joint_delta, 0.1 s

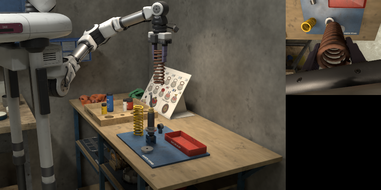R joints -29 118 71 87 61 108 -68, 685 -176 435, 1 0 -100, 1 -100 0, 52. Torso joints 688. Camera -361 -1325 675, 61 75 -26, 77 -64 0

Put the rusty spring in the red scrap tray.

R584495553414534490523490
